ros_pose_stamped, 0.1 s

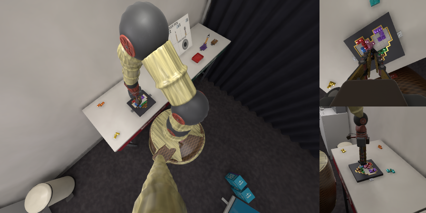R 403 24 78, 0 1 -100, -42 -91 -1, 11. Camera 17 153 892, 27 -25 -93, -69 -73 0
pose: {position: {x: 0.4026, y: 0.0240, z: 0.0778}, orientation: {x: -0.977, y: 0.215, z: 0.001, w: 0.004}}
gripper: {position: 0.0108}

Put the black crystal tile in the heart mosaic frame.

pose: {position: {x: 0.4051, y: -0.0016, z: 0.0774}, orientation: {x: -0.946, y: 0.324, z: 0.003, w: 0.000}}
gripper: {position: 0.0001}
